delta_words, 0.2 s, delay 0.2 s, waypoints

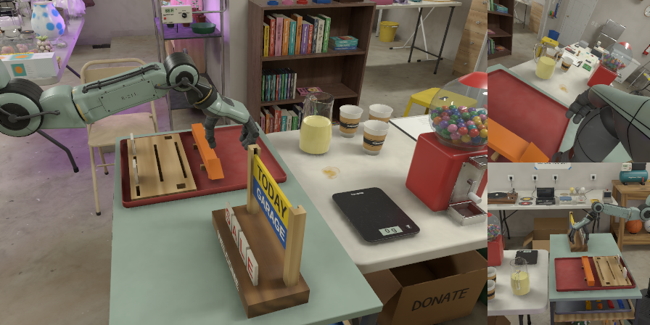R -38 493 922, -5 98 17, 95 0 30, 68, tips 20 13 148, 28 100 150, 5 100 150, -16 100 145. Base. Camera 650, 0 52 85, 100 -1 0

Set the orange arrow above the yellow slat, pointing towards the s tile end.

R left 40 down 30 away 80 tipaway 15 cw 1 tipleft 4 open 1t500499500i500500500m500500500r500500500 B500500500
